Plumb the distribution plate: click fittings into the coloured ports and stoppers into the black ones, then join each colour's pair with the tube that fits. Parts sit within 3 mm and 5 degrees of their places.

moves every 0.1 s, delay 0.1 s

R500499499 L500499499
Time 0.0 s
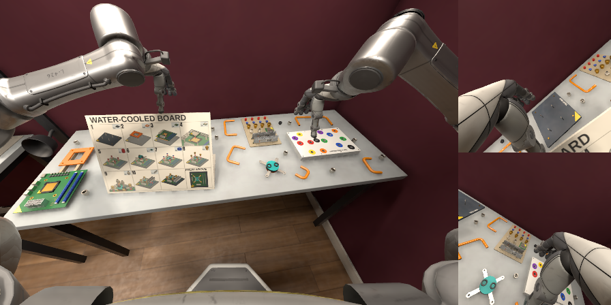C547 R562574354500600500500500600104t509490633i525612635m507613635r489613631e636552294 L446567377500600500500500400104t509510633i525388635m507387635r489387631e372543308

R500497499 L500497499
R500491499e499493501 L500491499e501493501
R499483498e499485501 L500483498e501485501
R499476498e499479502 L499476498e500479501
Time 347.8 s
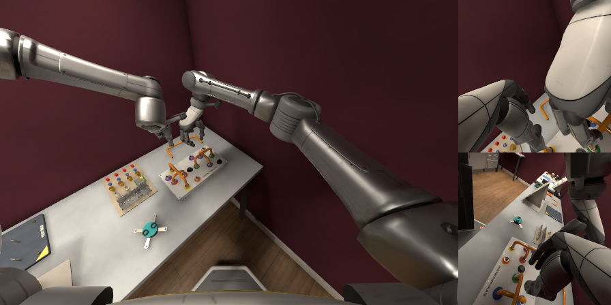C547 R465610375514599501416513447030t515528634i526574636m507574636r489543571e544554334 L437610372505600506552502414013t516470622i518429624m507453580r489457571e389508311

R501474499500515492500e494478501
R501474499499516492500e494479500
R501474499499516492500e493479498
R501474500500515492500
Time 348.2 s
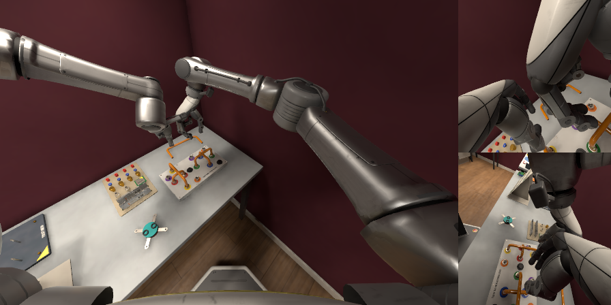C547 R465601375524597497409522465030t515528634i526574636m507574636r489543571e543547334 L437611372505600506552502414013t516470622i518429624m507453580r489457571e389508311

R501473501500515493500
R502475501500516493500
R505474502500516492500
R511479505500515492500
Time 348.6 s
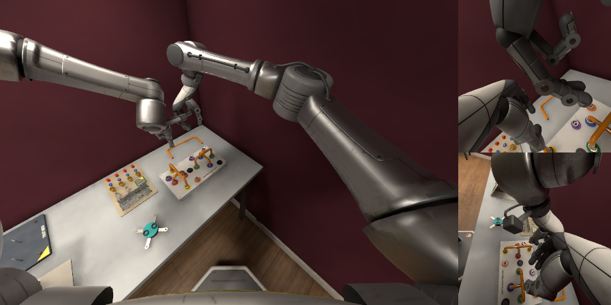C547 R465590375534594489406532487030t515528634i526574636m507574636r489543571e541539334 L437612372505600506552502414013t516470622i518429624m507453580r489457571e389508311

R517485509500515492500
R520488511500515492500
R521489511500516492500 L501500500
R521489511500515492500 L499504507
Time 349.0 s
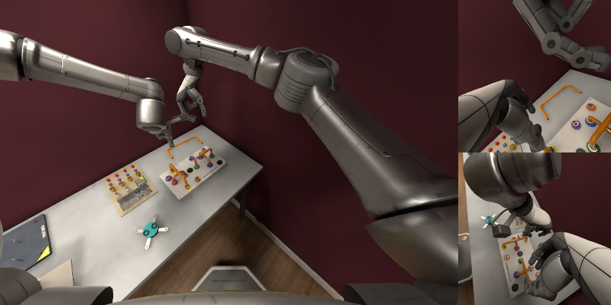C547 R471583379541589480410544508030t515528634i526574636m507574636r489543571e541533333 L437612372505600506552502414013t516470622i518429624m507453580r489457571e389508311

R521489511500515492500 L496509515500499501500
R520490511500515492500 L494515526499498501500
R520490511500515492500 L492520534499498501500
R519490510500514492500 L491522539499498501500
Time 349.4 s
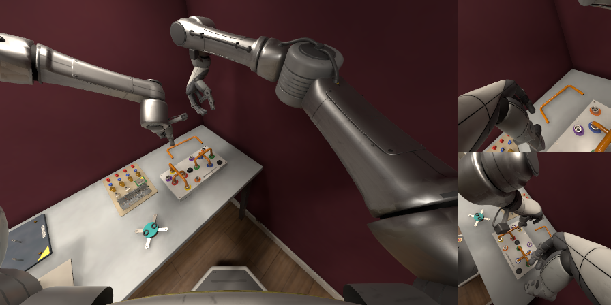C547 R480579384546583469420554528030t515528634i526574636m507574636r489543571e540529333 L435616379504600505553502415013t516470622i518429624m507453580r489457571e391512315

R518491508500512493500 L491523540499497501500
R515492505501510495500e486496496 L490523540500497501500
R511494503501507496500e486497495 L490523540500498501500e518533517
R506496500 L490523540500498501500
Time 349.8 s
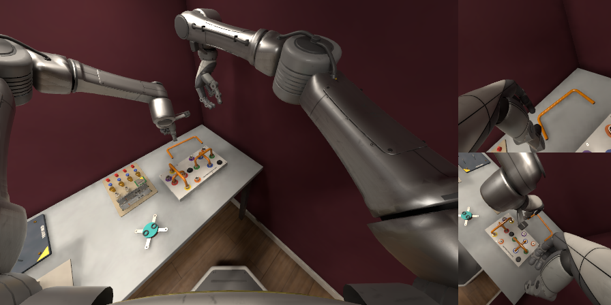C547 R487574388547579460433561542030t515528634i526574636m507574636r489543571e537525331 L431625396503600502556500417013t516470622i518429624m507453580r489457571e397522321

L491522540500498501500
R502501497500500500500 L491525539500497501500
R502500498 L491526537
L494530526501498501500
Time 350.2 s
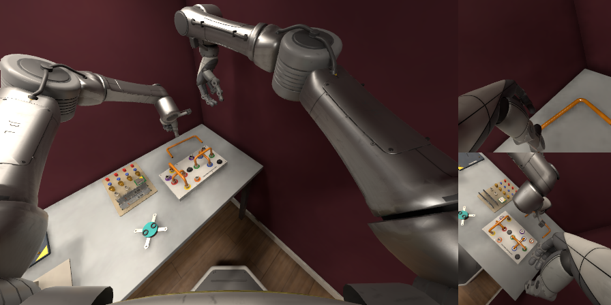C547 R488573388547578459435562544030t515528634i526574636m507574636r489543571e536524331 L426636414501600500559499419013t516470622i518429624m507453580r489457571e405537328

L497533513501498501500
L500527505501499501500
L501520500
L501510498
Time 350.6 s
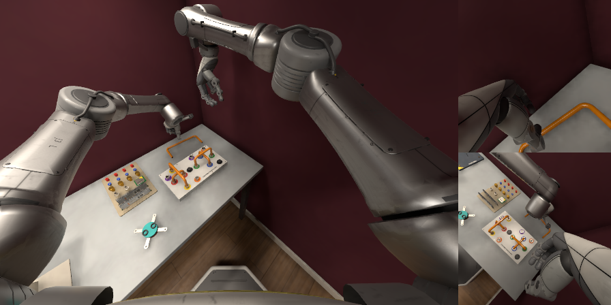C547 R488573388547578459435562544030t515528634i526574636m507574636r489543571e536524330 L424649422500600499561499421013t516470622i518429624m507453580r489457571e413552331

hold
R502499497
hold
hold
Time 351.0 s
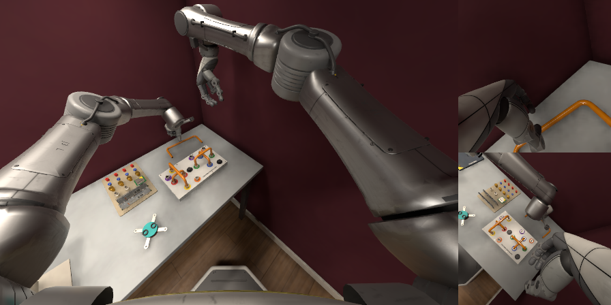C547 R488573388547578459435562544030t515528634i526574636m507574636r489543571e536524330 L424652422500600500561500421013t516470622i518429624m507453580r489457571e414555331

hold
R502500497
R503500496 L501497498
hold
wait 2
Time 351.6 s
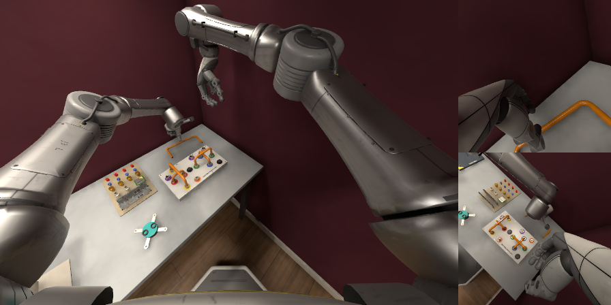C547 R489573388547578459435562544030t515528634i526574636m507574636r489543571e537524331 L424652422500600500561500421013t516470622i518429624m507453580r489457571e414554331

L504507498500499500500
L507514497
L506516497
L503514498
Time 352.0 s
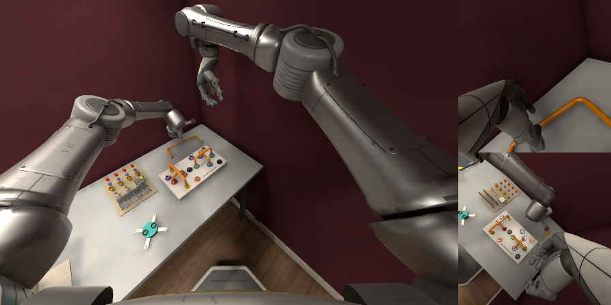C547 R489573388547578459435562544030t515528634i526574636m507574636r489543571e537524331 L426656422500600500562500421013t516470622i518429624m507453580r489457571e416557332

L501511498
L501509498
L501506498
L501504498
